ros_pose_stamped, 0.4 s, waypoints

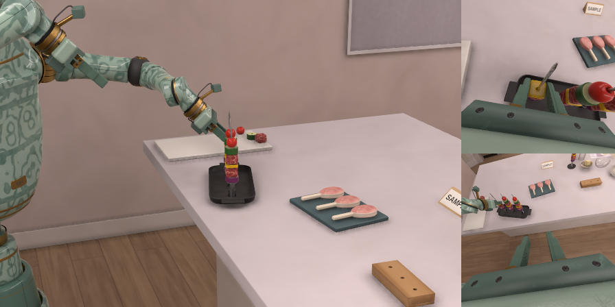R 525 -125 391, 48 52 -70, 74 -68 0, 34. L 603 383 113, 64 32 -70, 44 -90 0, 32. Base. Camera 1447 -1416 734, -40 86 -32, 91 42 -1
right_pose: {position: {x: 0.5249, y: -0.1253, z: 0.3909}, orientation: {x: -0.845, y: -0.373, z: -0.353, w: 0.153}}
right_gripper: {position: 0.0340}
left_pose: {position: {x: 0.6031, y: 0.3830, z: 0.1133}, orientation: {x: -0.898, y: -0.210, z: -0.375, w: 0.089}}
left_gripper: {position: 0.0321}
base: {forward: 0.0000, left: 0.0000, turn_left: 0.000}

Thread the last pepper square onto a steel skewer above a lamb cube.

right_pose: {position: {x: 0.5241, y: -0.1254, z: 0.3909}, orientation: {x: -0.844, y: -0.373, z: -0.352, w: 0.155}}
left_pose: {position: {x: 0.6031, y: 0.3830, z: 0.1113}, orientation: {x: -0.898, y: -0.216, z: -0.372, w: 0.091}}
left_gripper: {position: 0.0310}
base: {forward: -0.0002, left: 0.0002, turn_left: 0.001}
